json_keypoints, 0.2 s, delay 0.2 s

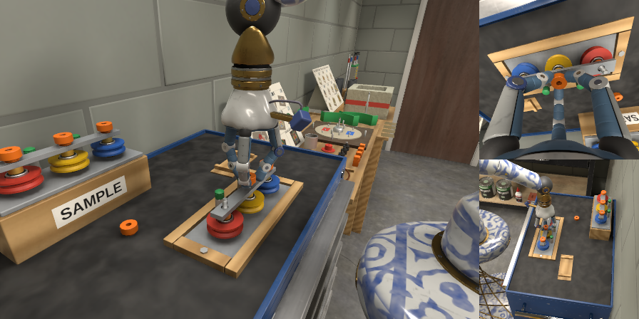R 427 57 77, 0 0 -100, 69 73 0, 21, tips 0 -18 146, 16 9 146, -16 9 146. Base. Camera 236 433 295, 44 -80 -41, -87 -49 1
{"arm": {"points": [427.3, 57.4, 197.4, 413.4, 42.3, 77.4, 441.3, 72.0, 77.3], "thumb": [0.0, -18.4, 146.0], "index": [15.5, 9.3, 146.2], "middle": [-16.4, 8.7, 146.4]}, "base": [0.0, 0.0, 0.000]}

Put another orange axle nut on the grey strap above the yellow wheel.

{"arm": {"points": [427.4, 57.4, 197.1, 414.4, 58.4, 77.1, 440.1, 55.8, 77.1], "thumb": [0.0, -9.8, 142.3], "index": [4.4, 6.5, 141.8], "middle": [-4.8, 3.4, 140.6]}}
